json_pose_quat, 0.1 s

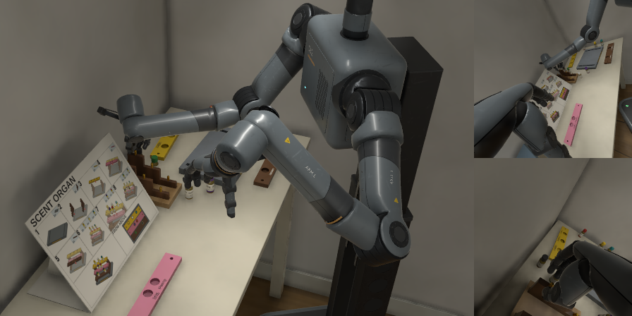R 583 -336 145, 17 1 -99, -47 -88 -9, 25, tips 17 26 124, 25 67 124, 6 67 125, -14 68 121. L 431 303 455, 1 0 -100, -36 93 -1, 96, tips 17 13 122, 29 -106 123, 6 -107 125, -18 -107 121. Base. Camera 617 1311 1308, -18 -79 -59, -98 19 4
{"right": {"position": [0.583, -0.336, 0.145], "rotation": [0.026, -0.965, 0.246, -0.081], "gripper": 0.025, "thumb": [0.017, 0.026, 0.124], "index": [0.025, 0.067, 0.124], "middle": [0.006, 0.067, 0.125], "ring": [-0.014, 0.068, 0.121]}, "left": {"position": [0.431, 0.303, 0.455], "rotation": [0.003, -0.184, 0.983, -0.003], "gripper": 0.096, "thumb": [0.017, 0.013, 0.122], "index": [0.029, -0.106, 0.123], "middle": [0.006, -0.107, 0.125], "ring": [-0.018, -0.107, 0.121]}, "base": [0.000, 0.000, 0.000]}

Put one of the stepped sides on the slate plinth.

{"right": {"position": [0.583, -0.336, 0.120], "thumb": [0.017, 0.026, 0.123], "index": [0.025, 0.068, 0.124], "middle": [0.006, 0.067, 0.124], "ring": [-0.015, 0.067, 0.121]}}
